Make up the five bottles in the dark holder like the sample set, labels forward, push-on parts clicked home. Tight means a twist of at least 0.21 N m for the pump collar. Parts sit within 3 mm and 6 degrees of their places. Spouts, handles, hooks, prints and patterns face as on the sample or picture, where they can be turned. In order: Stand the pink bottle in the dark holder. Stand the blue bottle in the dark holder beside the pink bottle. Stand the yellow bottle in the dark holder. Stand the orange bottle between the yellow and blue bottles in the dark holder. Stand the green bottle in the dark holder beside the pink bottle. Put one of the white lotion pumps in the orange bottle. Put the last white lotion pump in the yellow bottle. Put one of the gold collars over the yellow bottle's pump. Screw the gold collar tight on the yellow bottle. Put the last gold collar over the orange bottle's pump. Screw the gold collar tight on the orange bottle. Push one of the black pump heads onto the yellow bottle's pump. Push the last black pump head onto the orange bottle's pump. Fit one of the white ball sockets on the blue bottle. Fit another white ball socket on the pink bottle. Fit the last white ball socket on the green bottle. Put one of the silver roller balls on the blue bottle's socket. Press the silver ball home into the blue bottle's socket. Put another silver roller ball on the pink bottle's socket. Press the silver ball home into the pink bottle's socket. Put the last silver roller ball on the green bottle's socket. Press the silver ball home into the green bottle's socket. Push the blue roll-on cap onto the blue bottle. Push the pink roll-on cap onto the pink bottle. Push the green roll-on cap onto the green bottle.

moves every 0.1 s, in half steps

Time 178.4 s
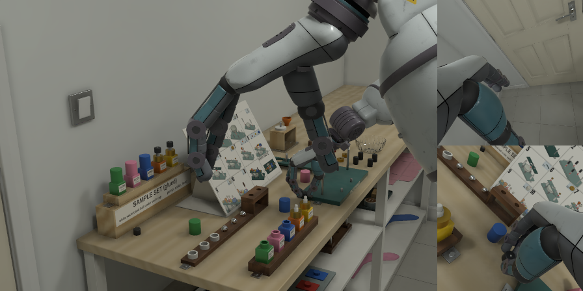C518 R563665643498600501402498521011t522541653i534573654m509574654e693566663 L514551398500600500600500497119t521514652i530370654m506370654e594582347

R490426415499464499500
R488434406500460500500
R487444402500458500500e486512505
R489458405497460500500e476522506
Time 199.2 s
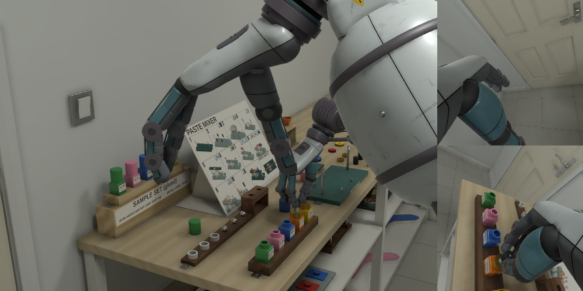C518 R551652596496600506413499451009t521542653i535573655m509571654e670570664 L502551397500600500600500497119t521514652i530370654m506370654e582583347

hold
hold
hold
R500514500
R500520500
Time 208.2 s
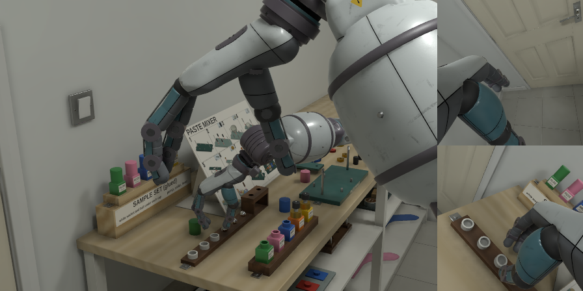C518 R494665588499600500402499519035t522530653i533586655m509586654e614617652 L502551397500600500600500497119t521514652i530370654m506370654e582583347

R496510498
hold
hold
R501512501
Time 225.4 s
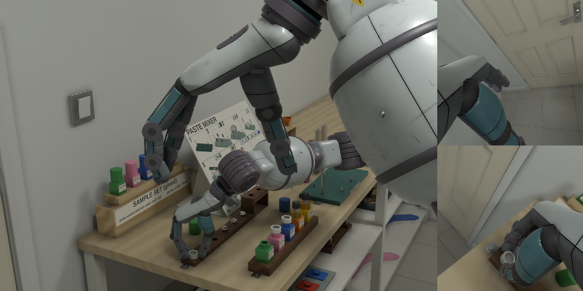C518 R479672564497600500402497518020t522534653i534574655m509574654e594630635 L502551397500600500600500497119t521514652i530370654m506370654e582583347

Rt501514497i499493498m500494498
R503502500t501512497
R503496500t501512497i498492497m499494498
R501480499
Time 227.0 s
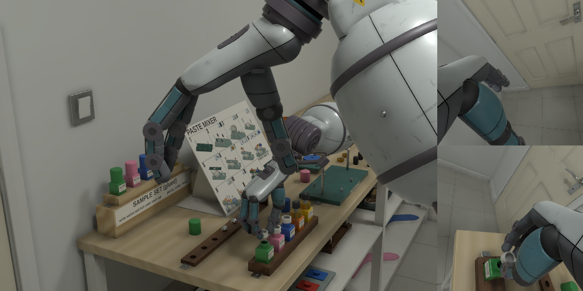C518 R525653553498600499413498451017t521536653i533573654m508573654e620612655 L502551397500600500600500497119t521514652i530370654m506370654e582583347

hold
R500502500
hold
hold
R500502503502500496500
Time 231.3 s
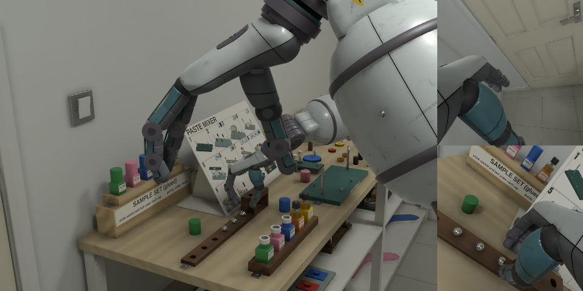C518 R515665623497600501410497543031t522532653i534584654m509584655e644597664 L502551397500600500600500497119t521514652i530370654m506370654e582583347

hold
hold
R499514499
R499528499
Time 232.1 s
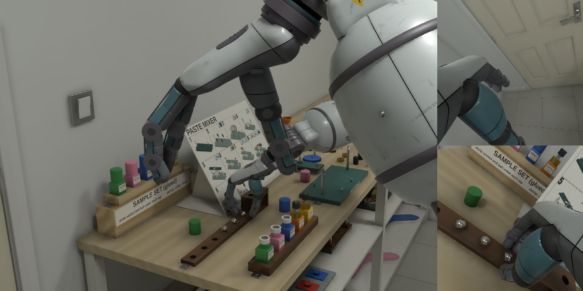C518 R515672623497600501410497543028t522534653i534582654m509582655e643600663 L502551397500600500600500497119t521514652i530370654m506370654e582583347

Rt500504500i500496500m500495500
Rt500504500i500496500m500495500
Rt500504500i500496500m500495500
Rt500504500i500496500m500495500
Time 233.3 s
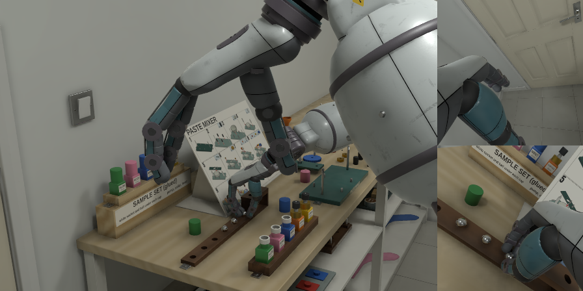C518 R515673623497600501410497543010t521543653i533573654m509573654e643600663 L502551397500600500600500497119t521514652i530370654m506370654e582583347

R500494500t501507498i500497499m500498499
R501478499501498501500
R506462492501494501500i499497499
R518450473500482500500
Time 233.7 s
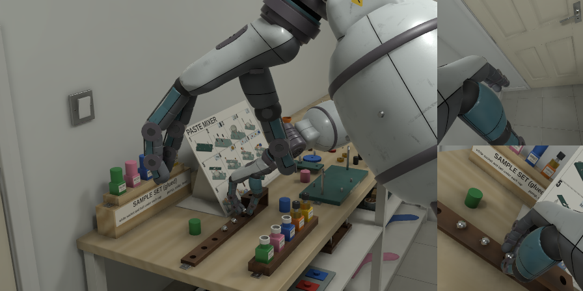C518 R516669622497600502409496541010t522543653i534573654m509573654e644598664 L502551397500600500600500497119t521514652i530370654m506370654e582583347

R531446453500468500500
R544448436500456500500
R553452425499448499500t501508498i499496499m500497499
R557456419499444499500t501509498i499495499m500496499
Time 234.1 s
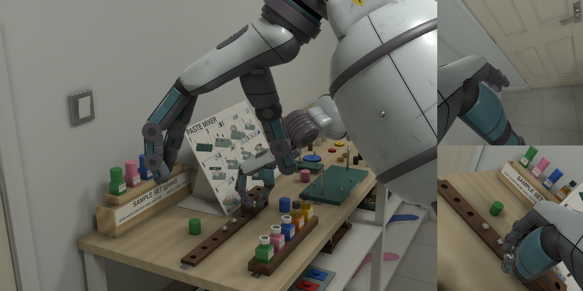C518 R524659610497600501401497515010t522543653i534574654m509573654e651591665 L502551397500600500600500497119t521514652i530370654m506370654e582583347

R557460417499442499500
R555464415499442499500t501509497
R555470418497442500500
R552480423497446500500
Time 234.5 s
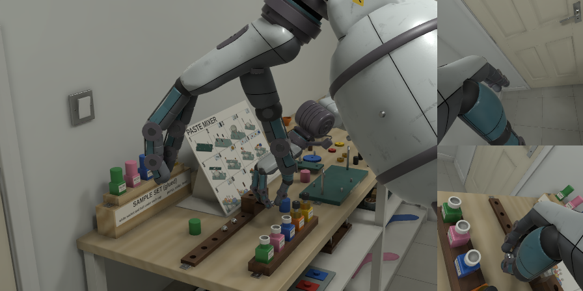C518 R535651593497600500403497475009t522544653i534573655m509573655e656585665 L502551397500600500600500497119t521514652i530370654m506370654e582583347

R546490434499454499500
R531506453497468497500
R517516471497480497500
R508516488
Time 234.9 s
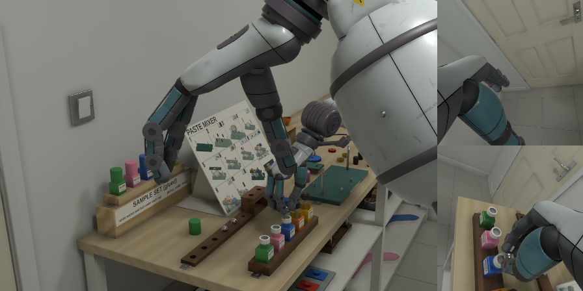C518 R542651583497600499412497452009t522544653i534573655m509573655e657584665 L502551397500600500600500497119t521514652i530370654m506370654e582583347

hold
R500502500
hold
hold
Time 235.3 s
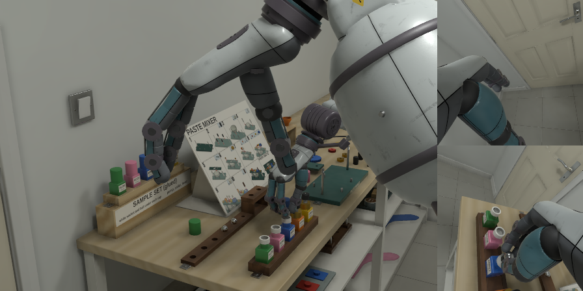C518 R543652582498600498413497451009t522544653i534573655m509573655e657585665 L502551397500600500600500497119t521514652i530370654m506370654e582583347

hold
hold
R500502500
R501510499
R501518499t500507498i499496498
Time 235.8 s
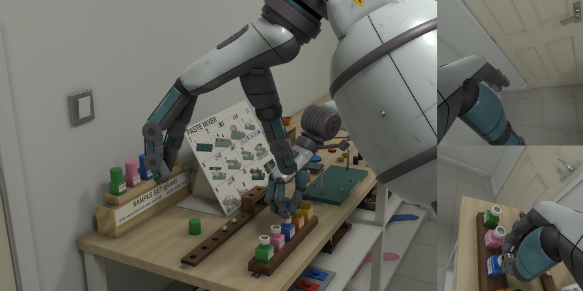C518 R543654582498600498413497451009t522544653i534573655m509573655e657585665 L502551397500600500600500497119t521514652i530370654m506370654e582583347

Rt500502500i500499500m500499500
Rt500499500i500501500m500501500
hold
Rt500500499i500501500m500502500
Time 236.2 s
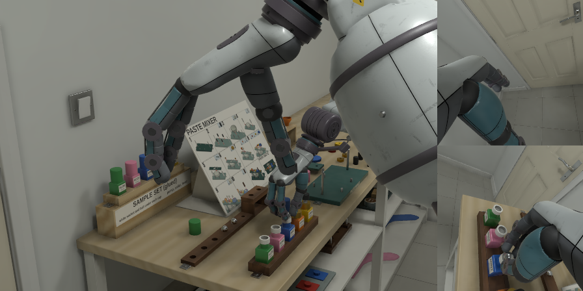C518 R543655582498600498413497451012t522541653i534575655m509573654e656585665 L502551397500600500600500497119t521514652i530370654m506370654e582583347

R499502501t500500499i500501500m500502501
Rt500499500i500502500m500503501
Rm500504501
hold
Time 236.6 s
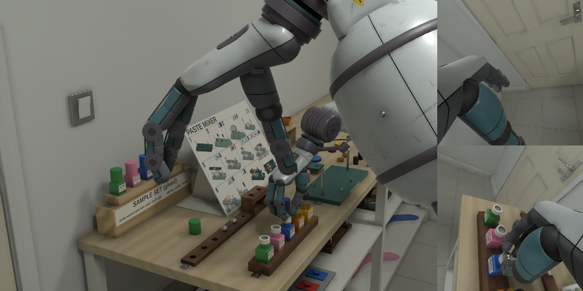C518 R543655582498600498413497451015t522540653i534576655m509575654e656585665 L502551397500600500600500497119t521514652i530370654m506370654e582583347

Rm500504501
R499496499501500499500t500501500
R496486498503500494500
R494482497t500502500i500496500m500497500
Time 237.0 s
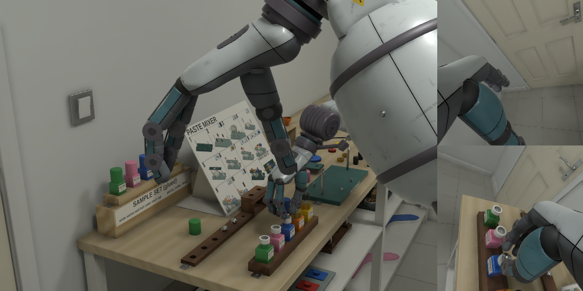C518 R542653582500600499413500451016t522541653i534577655m509578655e655586665 L502551397500600500600500497119t521514652i530370654m506370654e582583347

R496488498t500504500i500495500m500495500
Ri500495500m500495500
Rt500503500i500494500m500495500
Rt500503501i500495500m500495500
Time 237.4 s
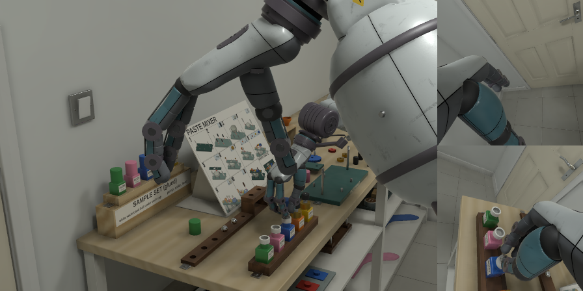C518 R542652582500600500413500451005t522545653i534570655m509571655e654587665 L502551397500600500600500497119t521514652i530370654m506370654e582583347

Ri500494500m500495500
Rt499504500m500495500
Rt500502499i500498499m500499499
R500504500t501511497i499494498m500495498
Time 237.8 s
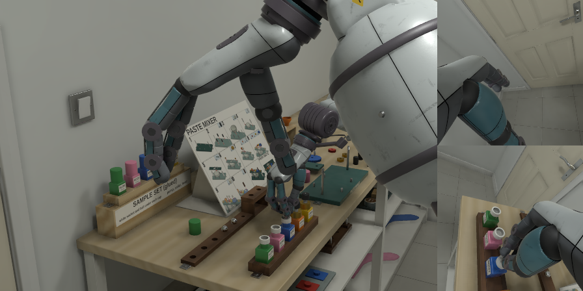C518 R542652582500600500413500451000t522548653i534565654m509566654e654587665 L502551397500600500600500497119t521514652i530370654m506370654e582583347

R500514500t500507498i499497499m500497499
R500520500m500498499
R500528500t500505498i499497499m500499499
R500534500t500506498m500498499
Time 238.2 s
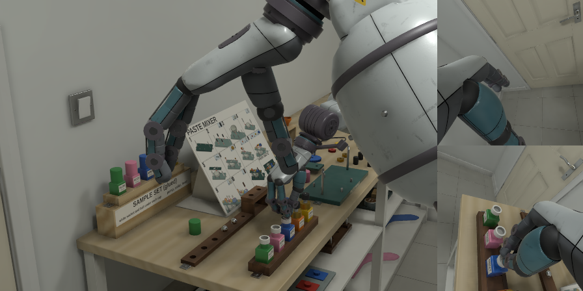C518 R542654582499600500413499451000t522551652i533564654m509564653e654587665 L502551397500600500600500497119t521514652i530370654m506370654e582583347

R500538500t500507498i499496499
R500540500t501508498
hold
R499538499t500504499i499498499m500500501
hold
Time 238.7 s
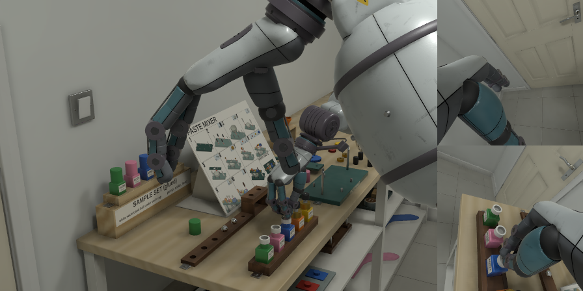C518 R542654582499600500413499451000t521551652i533564654m509563652e654587665 L503551397500600500600500497119t521514652i530370654m506370654e582583347

hold
R499528499
R499518499
R499510499
R499502499
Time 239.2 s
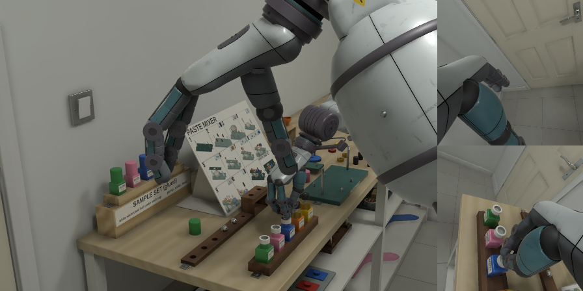C518 R542654582500600500413500451000t521551652i533564654m509563653e654587665 L502551397500600500600500497119t521514652i530370654m506370654e582583347

R497486500
R493470504500504500500
R476460519500518500500t501506499i500497499
R460464536500534500500t501506498m500499499
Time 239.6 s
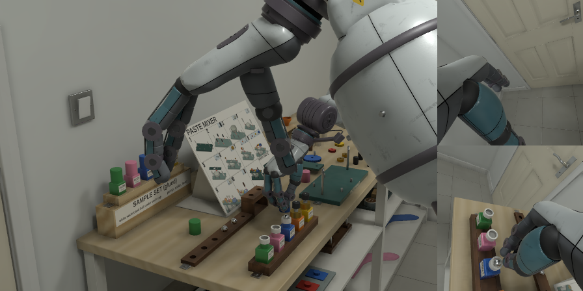C518 R539648584500600500409500458000t521552653i534564654m509564654e654587665 L502551397500600500600500497119t521514652i530370654m506370654e582583347

R442486549499548501500t500500499i500502500m500504500
R432510559500556503500t500489501i501512501m500513501
R427532563500558503500t500482501i501513500m500518501e461532495
R427540563503558503500t500483501i500516500m500515501
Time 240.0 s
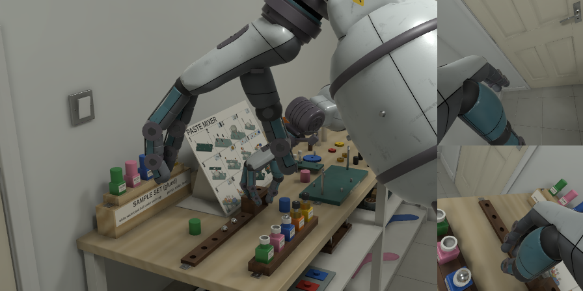C518 R525650596499600499400499495018t522539653i534575655m509579654e648592665 L502551397500600500600500497119t521514652i530370654m506370654e582583347

R428542560503558503500
R432548556503558503500
R439548552503552503500
R448546544503542503500
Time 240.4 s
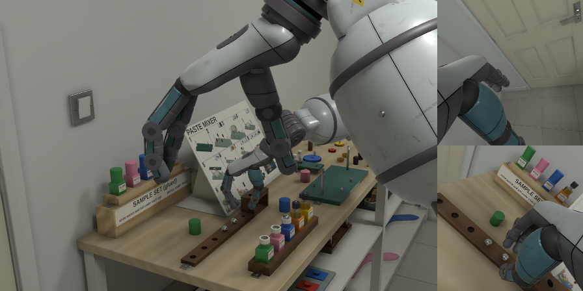C518 R513658606498600499404499529031t521533653i534583655m509584655e638601662 L502551397500600500600500497119t521514652i530370654m506370654e582583347

R464538532504530502500
R479532519504518502500
R493518507
R499508501501502501500
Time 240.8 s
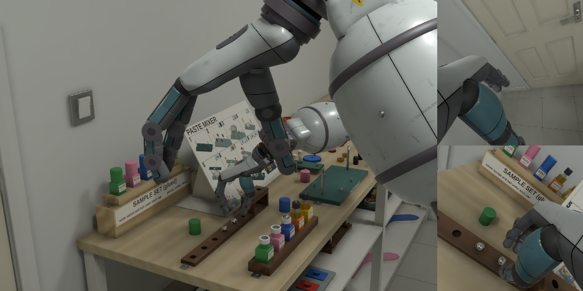C518 R508664611498600501410497543031t521533653i534583655m509584655e633607660 L502551397500600500600500497119t521514652i530370654m506370654e582583347

hold
hold
R500516500
R500530500
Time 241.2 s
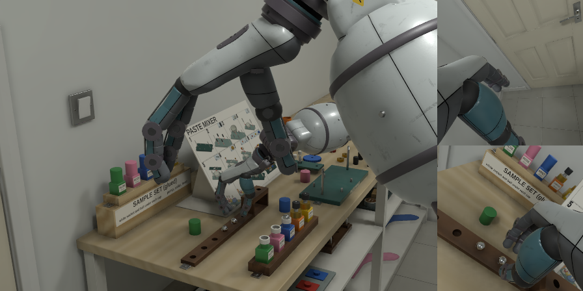C518 R508666611497600501410497543031t521533653i534583655m509584655e633607660 L502551397500600500600500497119t521514652i530370654m506370654e582583347

R500538500
R500532500t500503500i500498500m500498500
R501526499t500506500i500495500m500494500
R501516499i500495500
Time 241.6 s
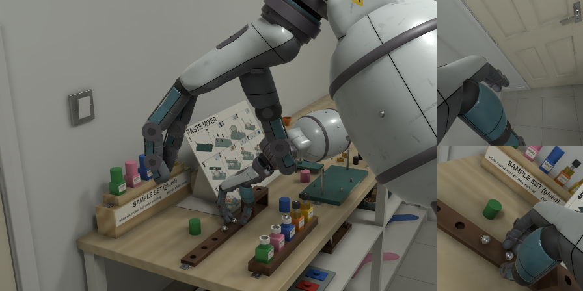C518 R508673611497600501410497543023t522536653i534580655m509580655e633609660 L502551397500600500600500497119t521514652i530370654m506370654e582583347

R500508500t500505500i500494500m500494500
Rt500504500i500494500m500494500
Rt500504500i500494500m500494500
Rt500504500i500493500m500499500
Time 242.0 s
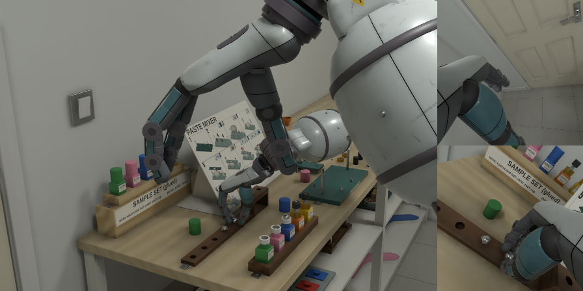C518 R508673611497600501410496543013t522541653i534575655m509574655e633609660 L502551397500600500600500497119t521514652i530370654m506370654e582583347

Rt500504500i500493500
Rt500501499i499497499m500498499
Rt500504498i499496498m500495498
Rt501508497i498495497m500494498
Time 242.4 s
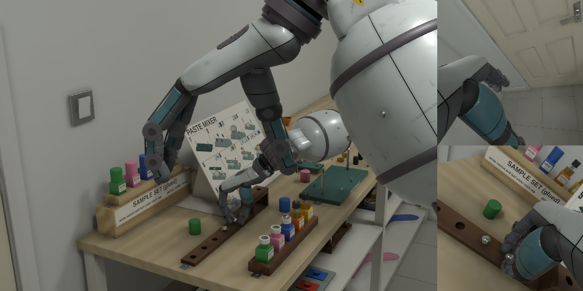C518 R508673611497600501410496543010t521542653i534572655m509573654e633609660 L502551397500600500600500497119t521514652i530370654m506370654e582583347

Rt501511497i499494498
hold
hold
R500502500
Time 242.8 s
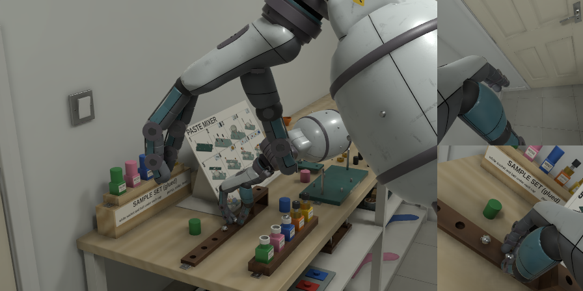C518 R508673611497600501410497543009t522543653i534572655m509572654e633609660 L502551397500600500600500497119t521514652i530370654m506370654e582583347

R500496500
R503480497500498500500
R506464492500494500500
R517450471500482500500
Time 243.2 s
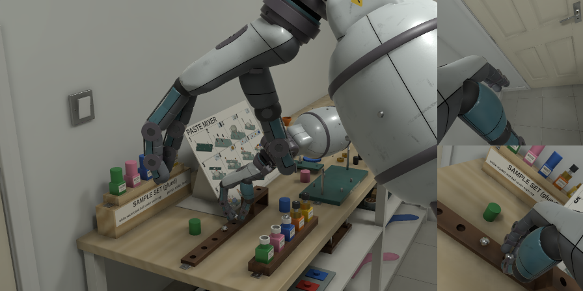C518 R509668610497600501409497540009t522543653i534572655m509573654e633608660 L502551397500600500600500497119t521514652i530370654m506370654e582583347

R530446449500468500500
R543446431500456500500e526460511
R548452422499448499500
R551456416499444499500
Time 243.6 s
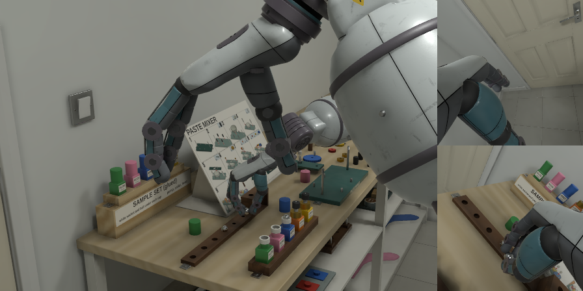C518 R518657595497600501401497510009t522543653i534572655m509573654e638601662 L502551397500600500600500497119t521514652i530370654m506370654e582582347

R553462412499442499500
R553466412499442499500
R553470412499444499500
R548480419497448500500
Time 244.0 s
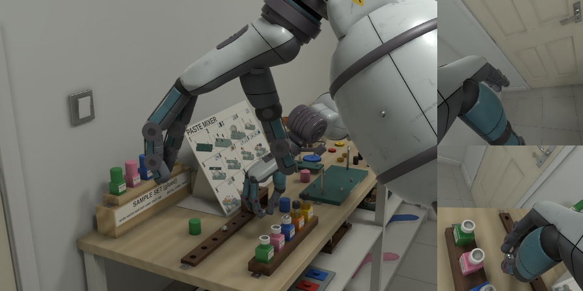C518 R528651578497600500405497470009t522543653i534572655m509573654e641598663 L502551397500600500600500497119t521514652i530370654m506370654e582582347

R542490430497454500500
R528506450497466497500
R516516470497480497500
R506516486
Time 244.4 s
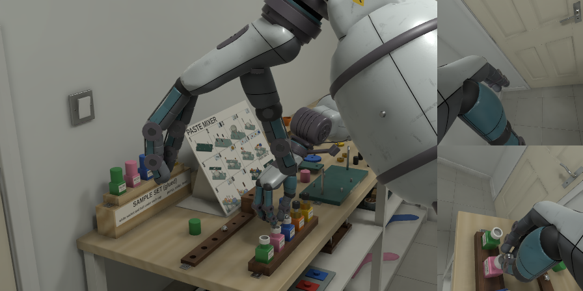C518 R534652568498600499413497451009t522543653i534572655m509573654e640599663 L502551397500600500600500497119t521514652i530370654m506370654e582582347

hold
R501502501500498500500
R501500501
R500500500
